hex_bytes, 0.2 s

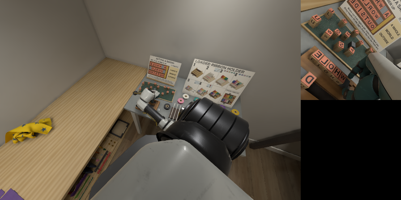R 24 694 477, 13 99 -4, 31 0 95, 13, tips 15 28 124, 15 67 126, 7 45 63, -10 43 56, -22 41 51. Base. Head -44 55. Camera 737, 0 82 57, 100 0 0

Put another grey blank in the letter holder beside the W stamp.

8088717187CF82961EDEF8008008008008008008017F98378047FA8327F880081B800800800800800
